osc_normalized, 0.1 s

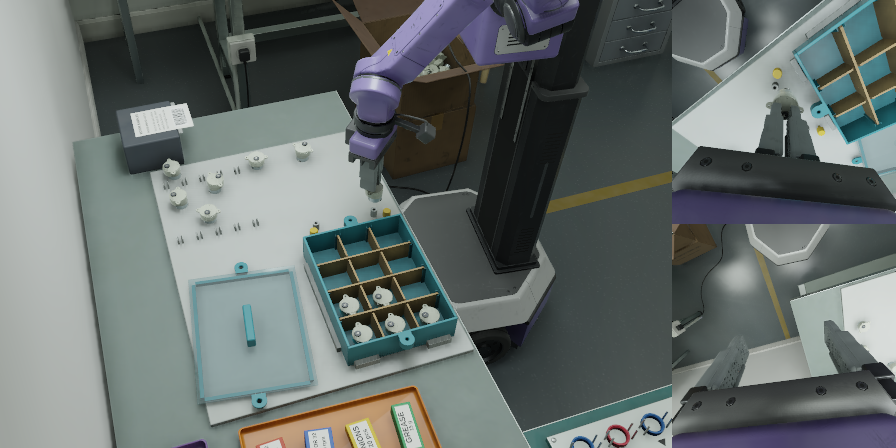R 330 -75 274, 0 0 -100, 0 100 0, 94. L 379 353 114, 0 -1 -100, 62 79 0, 10. Base. Camera 646 1285 1036, -15 -67 -73, -98 20 1

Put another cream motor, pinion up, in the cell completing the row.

[0.000, 0.000, 0.000, 0.000, 0.000, 0.000, -1.00, -0.021, 0.144, 0.000, 0.000, -0.001, 0.115, 1.00, 0.000, 0.000, 0.000]
